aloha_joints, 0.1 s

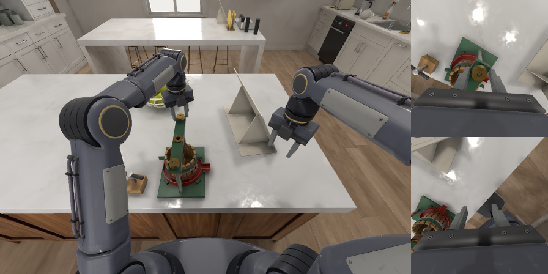R joints -32 3 -22 98 -19 83 59, 381 -239 278, 0 0 -100, -72 -70 0, 53. L joints -21 45 -5 53 -16 88 44, 582 103 241, 0 0 -100, 43 -90 0, 43. Torso joints 588. Base. Head 0 47. Camera 53 -1 682, 68 0 -73, 0 -100 0
[-0.368, 0.787, -0.086, 0.920, -0.277, 1.543, 0.774, 0.39, -0.552, 0.061, -0.381, 1.706, -0.324, 1.451, 1.023, 0.49, 0.588, 0.000, 0.000, 0.000, -0.002, 0.821]

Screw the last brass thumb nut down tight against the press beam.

[-0.389, 0.785, -0.136, 0.924, -0.236, 1.536, 1.026, 0.03, -0.552, 0.061, -0.381, 1.706, -0.324, 1.450, 1.023, 0.49, 0.588, 0.000, 0.000, 0.000, -0.001, 0.821]
